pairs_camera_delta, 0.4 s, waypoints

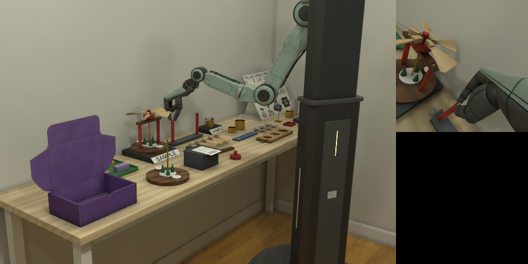R -130 -76 2445, -6 96 29, -94 -15 30, 0, tips 19 41 149, 22 67 151, 8 52 90, -13 49 80. Base. Camera 735, 0 -96 -27

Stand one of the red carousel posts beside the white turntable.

position x=+0 y=-16 z=-4 thumb thumb_x=+0 thumb_y=+9 thumb_z=-2 index index_x=+1 index_y=-9 index_z=-3 middle middle_x=+0 middle_y=+0 middle_z=-5 ring ring_x=+0 ring_y=+0 ring_z=-5 | base forward=+0 left=+0 turn_left=+0.0
